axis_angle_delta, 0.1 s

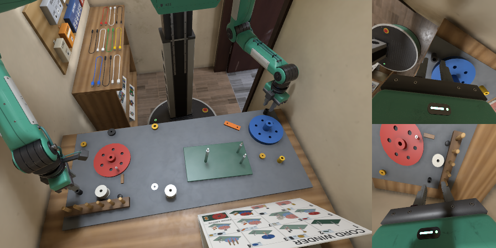R 574 -514 172, 0 0 -100, 96 29 0, 38. L 365 352 68, 0 0 -100, 97 23 0, 31. Base. Camera 878 -198 851, -54 14 -83, 24 97 0

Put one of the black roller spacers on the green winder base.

right position: -1.2 -2.8 -4.5; rotation: 0.01 -0.02 -1.00 9.9
left position: 0.0 0.0 0.0
base: 0.0 0.0 0.0
